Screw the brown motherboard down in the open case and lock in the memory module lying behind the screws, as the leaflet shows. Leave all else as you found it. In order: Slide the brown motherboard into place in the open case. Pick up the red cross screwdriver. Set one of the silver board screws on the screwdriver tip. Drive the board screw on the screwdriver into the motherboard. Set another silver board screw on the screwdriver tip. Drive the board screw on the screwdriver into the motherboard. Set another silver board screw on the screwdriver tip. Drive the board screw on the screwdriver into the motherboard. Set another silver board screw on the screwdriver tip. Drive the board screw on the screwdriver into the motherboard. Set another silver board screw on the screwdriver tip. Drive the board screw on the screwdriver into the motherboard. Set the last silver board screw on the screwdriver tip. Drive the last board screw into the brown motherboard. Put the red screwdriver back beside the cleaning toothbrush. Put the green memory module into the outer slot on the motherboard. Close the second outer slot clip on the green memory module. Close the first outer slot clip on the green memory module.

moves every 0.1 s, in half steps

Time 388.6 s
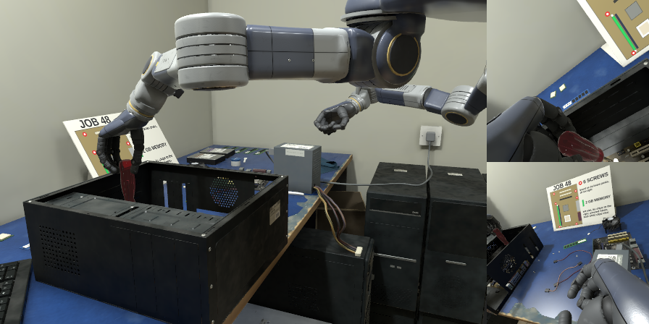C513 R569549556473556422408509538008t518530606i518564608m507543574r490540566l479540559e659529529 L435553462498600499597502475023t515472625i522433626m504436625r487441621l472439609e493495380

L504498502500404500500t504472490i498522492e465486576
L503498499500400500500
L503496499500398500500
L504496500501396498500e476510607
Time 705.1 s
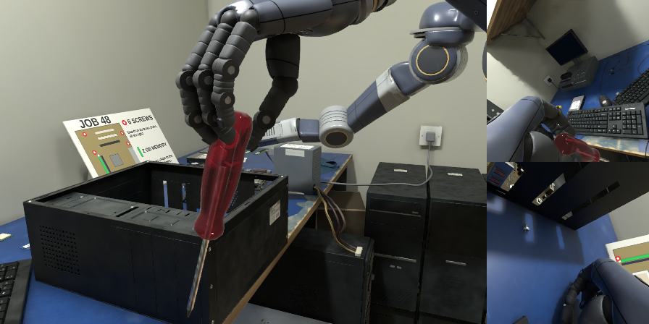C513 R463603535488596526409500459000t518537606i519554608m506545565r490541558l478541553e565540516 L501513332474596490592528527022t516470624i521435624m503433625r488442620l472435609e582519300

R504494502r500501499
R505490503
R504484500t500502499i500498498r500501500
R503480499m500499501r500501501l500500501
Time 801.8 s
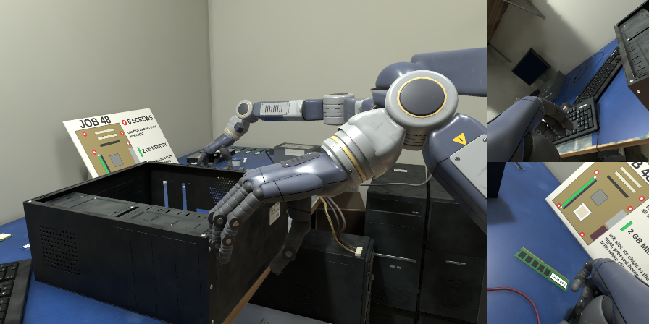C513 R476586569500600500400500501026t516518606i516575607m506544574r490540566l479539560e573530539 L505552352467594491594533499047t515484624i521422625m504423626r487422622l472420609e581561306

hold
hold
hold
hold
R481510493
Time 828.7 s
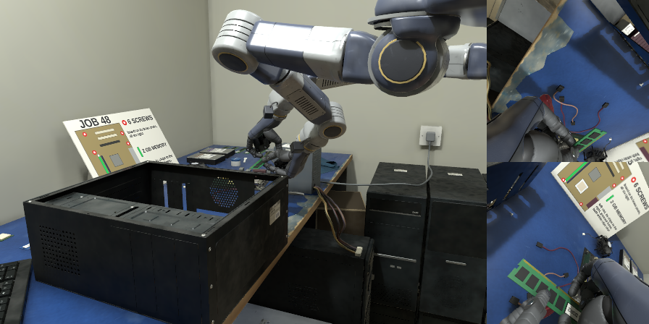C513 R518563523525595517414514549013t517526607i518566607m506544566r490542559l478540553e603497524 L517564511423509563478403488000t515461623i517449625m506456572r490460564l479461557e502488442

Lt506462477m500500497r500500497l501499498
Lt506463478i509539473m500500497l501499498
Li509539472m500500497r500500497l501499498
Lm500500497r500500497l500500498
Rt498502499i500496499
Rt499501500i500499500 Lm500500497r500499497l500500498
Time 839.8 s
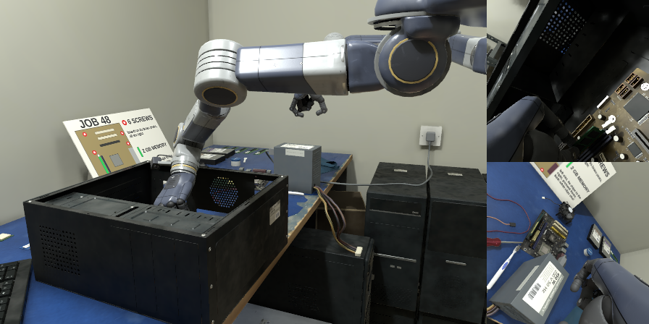C513 R556540568526595517414514549026t516518607i517575607m506544574r490540566l478539560e644486541 L464591451522596484546504589000t515462624i517449625m506455563r490457556l478458551e494502422

L504498497501500503500
L504498500501500503500
L503498499
L503500499501500503500
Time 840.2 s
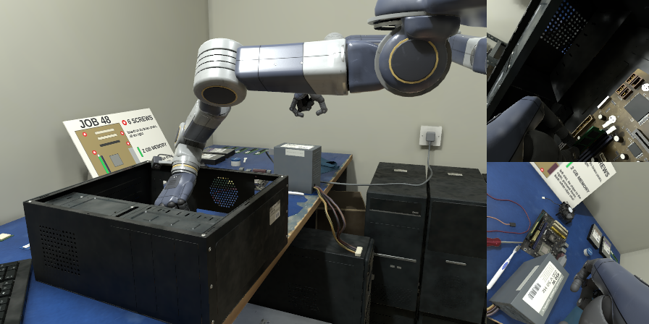C513 R556540568526595517414514549026t516518607i517575607m506544574r490540566l478539560e644486541 L464591451521597485546504589000t515462624i517449625m506455563r490457556l478458551e494502422

L504500497
L504498497501500503500
hold
L503500499
hold
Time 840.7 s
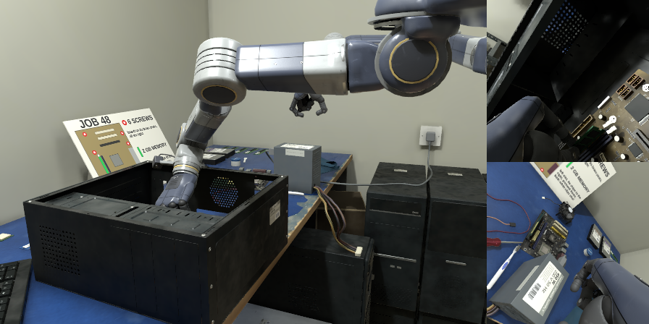C513 R556540568526595517414514549026t516518607i517575607m506544574r490540566l478539560e644486541 L464591450519597485546505589000t515462624i517449625m506455563r490457556l478458551e494502421

hold
hold
Lt504479491i504521489r500500501l500500501
Lt505470485i506530482
Lt505469485
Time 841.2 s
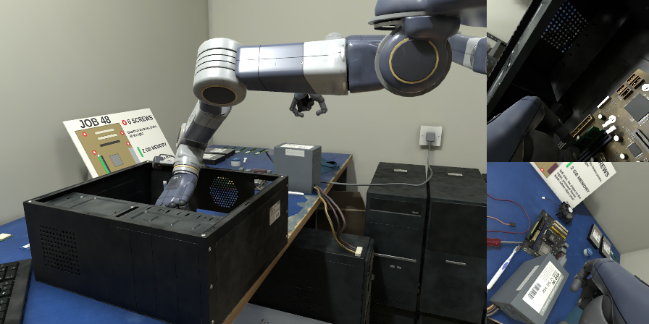C513 R556540568526595517414514549026t516518607i517575607m506544574r490540566l478539560e644486541 L464591451519597485546505589000t515462624i517450625m506455563r490457557l478458551e494502421

Li506531482r500500499
L503502499
Ll501500499
L504504497
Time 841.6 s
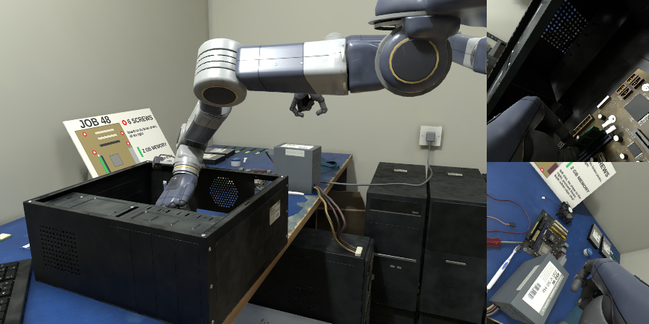C513 R556540568525595517414514549026t516518607i517575607m506544574r490540566l478539560e644486541 L464591451519597485546505589000t515462624i517450625m506455563r490457556l478458551e494502421

L504508497e503502508
L503510499
L503512499
L504514497
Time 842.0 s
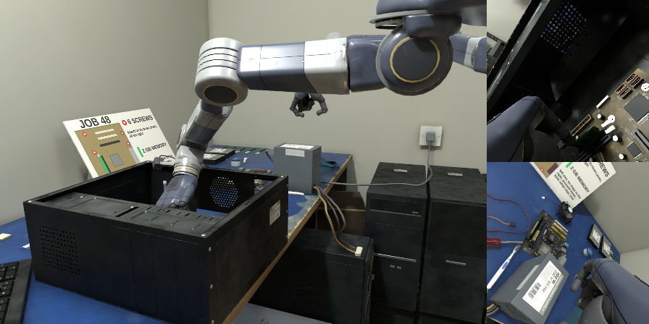C513 R556539568525595517414514549026t516518607i517575607m506544574r490540566l478539560e644486541 L464592450519597485546505589000t515461624i517450625m506455563r490457556l478458551e494502422

L504516497
L503516499501500498500
L503516499
hold
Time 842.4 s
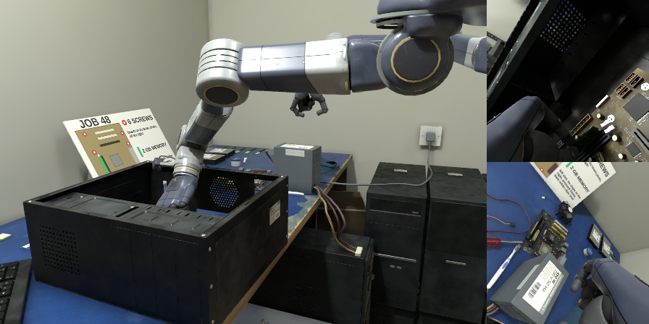C513 R556539568525595517414514549026t516518607i517575607m506544574r490540566l478539560e644486541 L464592451519597485545505589000t514461623i517450625m506455563r490457556l478458551e494502422

hold
L502516496t505469485
hold
L502516496
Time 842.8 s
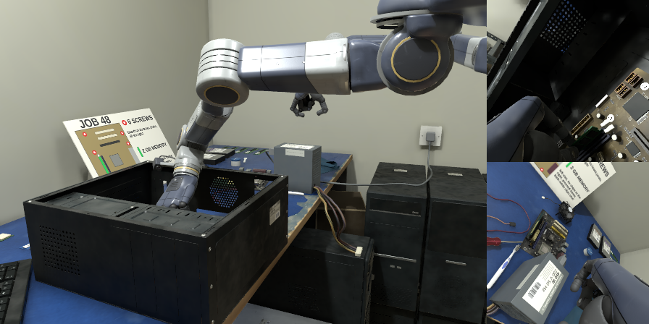C513 R556540568525595517414514549026t516518607i517575607m506544574r490540566l478539560e644486541 L465592451519597485545505589000t514461624i517450625m506455563r490457556l478458551e494502422

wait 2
L502512496
L502508496
L502506496
L502502496
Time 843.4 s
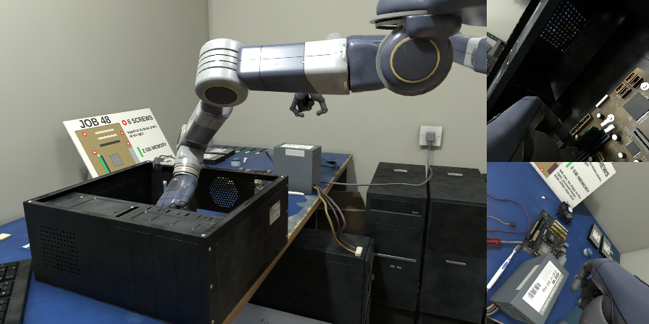C513 R556540568525595517414514549026t516518607i517575607m506544574r490540566l478539560e644486541 L465592451519597485546505589000t514461624i517450625m506455563r490457556l478458551e494502422

hold
L502500496
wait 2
Lt503476489i505524487
Lt501491497i502508497
Lt500501500i500499500
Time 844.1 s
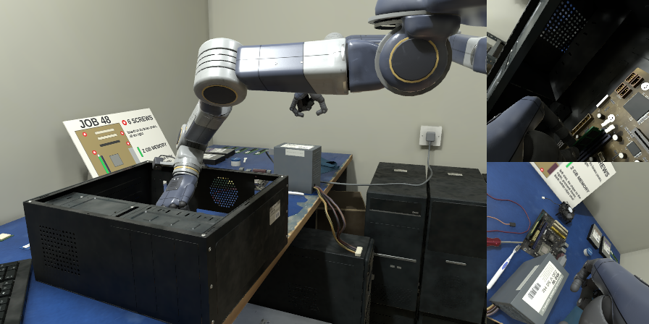C513 R556539568525595517414514549026t516518607i517575607m506544574r490540566l478539560e644486541 L465592451520597485546504589000t515463624i517449625m506455563r490457556l478458551e494502422

Lt500502500i500498500
Lt500503500i499497500
Lt500503500i499496500
Lt500506500i498491500m500500502r500502504l500502504
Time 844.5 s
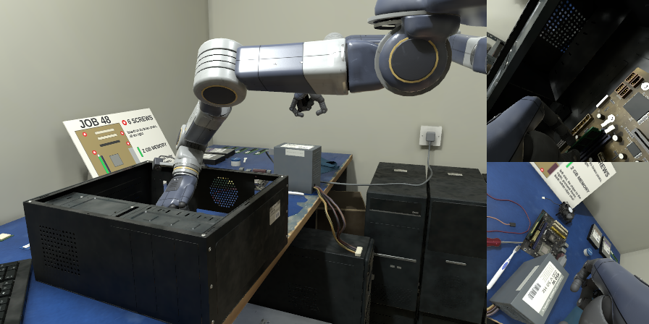C513 R556540568526595517414514549026t516518607i517575607m506544574r490540566l478539560e644486541 L464592450520597485546504589001t515466624i516446625m506455563r490457556l478458551e494502422

Li499492500m500501507r500501504l500501503
Lt500501500m500501505r500502507l501502506
Lm500503505l500501503
L501496498m500501504r500500504
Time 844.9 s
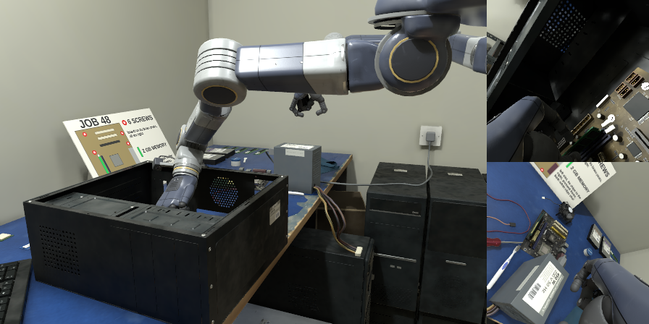C513 R556539568526595517414514549026t516518607i517575607m506544574r490540566l478539560e644486541 L464592450520597485546504589006t515469624i516439625m506458570r490460563l478461556e494502421

L498478499501500503500r500500502l500500502
L490462502505498507500r500500502
L467470507513496518500m500499502
L447488511520496526500r500500502l500500502e498484495
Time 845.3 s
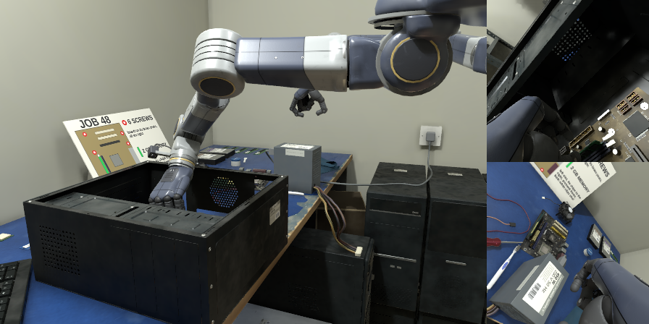C513 R556539567525595517414514549026t516518607i517575607m506544574r490540566l478539560e644486541 L459587452510599492544502590006t515468624i516438625m506457573r490459565l478460558e493498419

Re496502500 L442498517519498524500m500499502e501496503
L448502518511498517500
L460504515506498510500
L473504513
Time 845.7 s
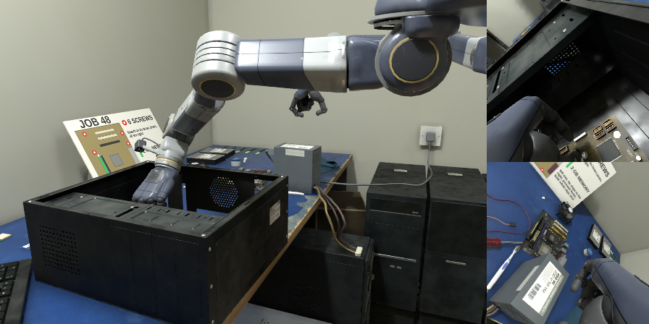C513 R556540568526595517414514549026t516518607i517575607m506544574r490540566l478539560e644486541 L447588456500600500542500591006t515468624i516438625m506456574r490459566l478461560e494499420

L487500507
hold
L504498497
hold
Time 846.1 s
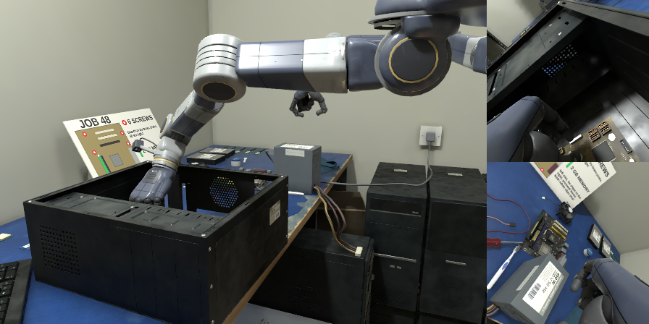C513 R556539567526595517414514549026t516518607i517575607m506544574r490540566l478539560e644486541 L446588457500600500542500591006t515468624i516438625m506456574r490459566l478461560e494500422

L501500498t500497500i500503500
L503506499t500496500i500504500
L505514498i500504500
L504518497t500496500i500504500
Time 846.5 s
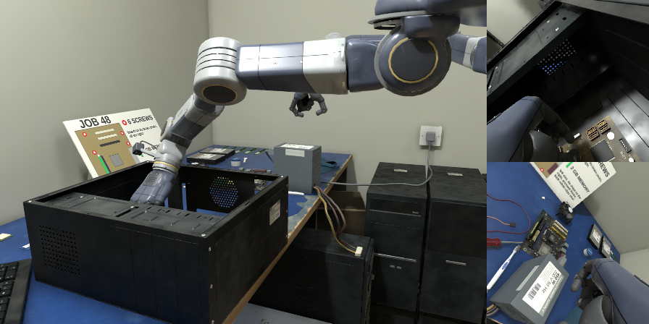C513 R556540568526595517414514549026t516518607i517575607m506544574r490540566l478539560e644486541 L446590457500600500542500591001t515465624i516442625m506456574r490459566l478461560e494501422

L501518498t501497499i501504499r500500499l501500500
L504518497t502486496i503514495m500500497r500500497l501500498
L508514497t501497499i501504499m499500500r500501500l501500500
L509508496t501488496i502511496m500500498r500500498l500500499e501514498
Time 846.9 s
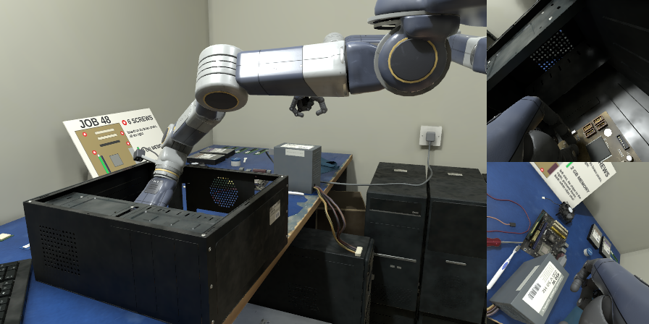C513 R556540568526595517414514549026t516518607i517575607m506544574r490540566l478539560e644486541 L447594456500600500542500591000t516460623i517448624m506456573r490460565l479461559e494504423

L512502495t500496499i500504499m500500497r500500497l500500497e499512493
L513498493t500503501i499497501m500500501r500500501l500500501e498506495
L513496493t500501500i499500500m500501500r499500500l500501500
L514498494t499503501i499497501m500500503r500500502l500500502
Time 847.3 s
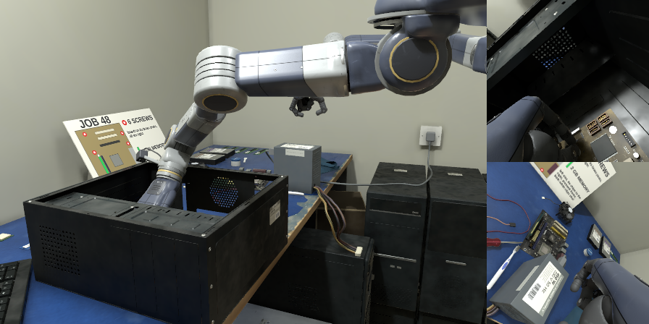C513 R556539567526595517414514549026t516518607i517575607m506544574r490540566l478539560e644486541 L449594455499600500542500591000t517460623i517447625m506457573r490460564l479461558e494505420

L513500496r500500501l500500501
L511500497r500500502
L512500495t497503501i500499500
hold
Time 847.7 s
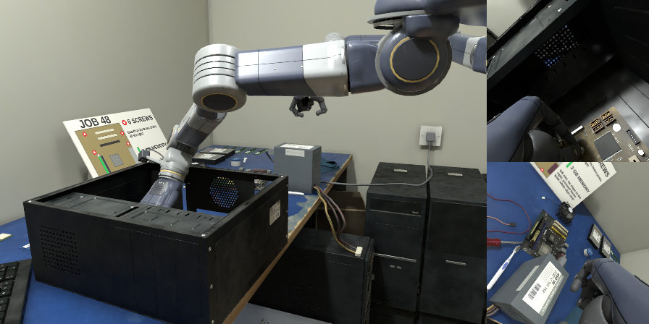C513 R556540568526595517414514549026t516518607i517575607m506544574r490540566l478539560e644486541 L450594455499600500542500591000t519460624i516445625m506456574r490460566l479461559e493504419

L511500497t494504501
Lt493504501
Lt491504501
Lt490504501
Lt489504501
Lt488505500
L510502498t488505500
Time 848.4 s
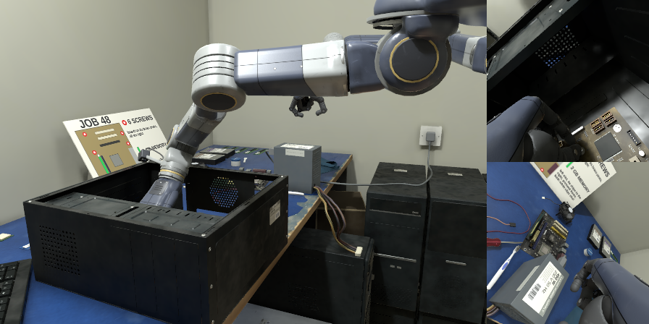C513 R556540568526595517414514549026t516518607i517575607m506544574r490540566l478539560e644486541 L450594454499600500542500591000t519461625i516444625m506456574r490460566l479461559e493504418

L509502500t487505500
L504498502t487505500
L497494505t487505500
L499482506t488504500
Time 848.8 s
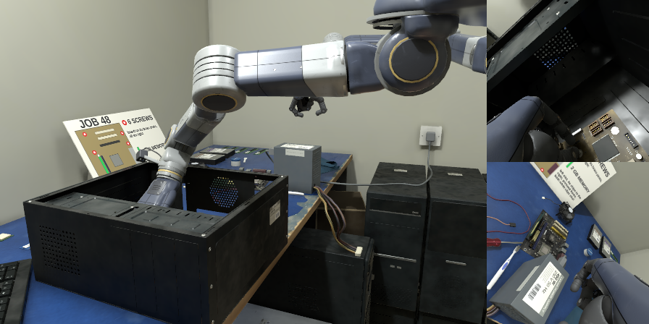C513 R556540567526595517414514549026t516518607i517575607m506544574r490540566l478539560e644486541 L448594455499600500542500591000t513462624i516444625m506456574r490460566l479461559e494504419

L504470505
L519464494t494503500
L532464485498500499500t506498500
L555478472497500496500t509497500e494472468
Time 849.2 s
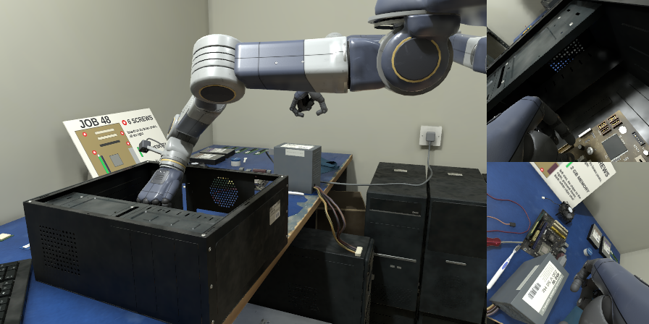C513 R556539568525595517414514549026t516518607i517575607m506544574r490540566l478539560e645486541 L452587454500600500542500591000t506466625i516444625m506456574r490460566l479461559e493500416

Re496504500 L575492465498500495500t509497500e495476461
L585498458497500492500e497482462
L589498459497500492500e499486463
L588498460497500494500e500492466
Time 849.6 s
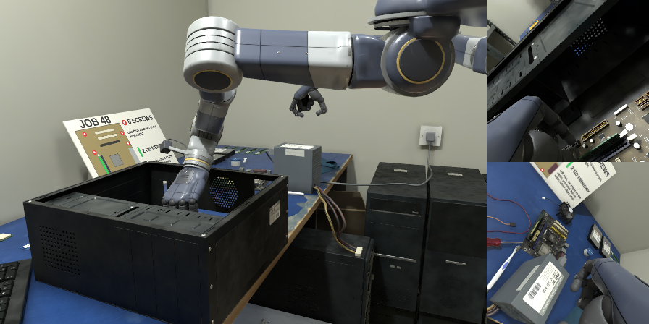C513 R556540567526595517414514549026t516518607i517575607m506544574r490540566l478539560e644486541 L470586446505600498542500591000t515463625i516444625m506456574r490460566l479461559e492494406

L584500460495500493500e500494473
L574502466497500494500
L560506471498500495500
L545508478
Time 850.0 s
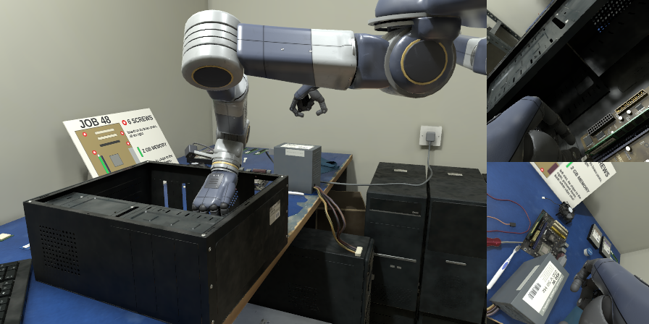C513 R556540568526595517414514549026t516518607i517575607m506544574r490540566l478539560e644486541 L486587438508600496543500590000t515463625i516444625m506456574r490460566l479461559e492494400

L532510485
L517506493
L506502497
hold
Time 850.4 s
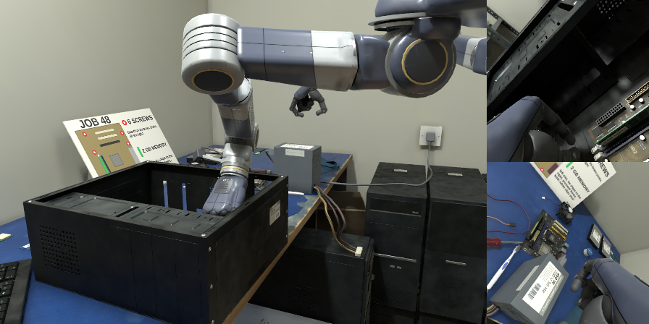C513 R556540568526595517414514549026t516518607i517575607m506544574r490540566l478539560e644486541 L490588436509600496543500590000t515463625i516444625m506456574r490460566l479461559e492495399

hold
L500514500
L500526500
L500526500
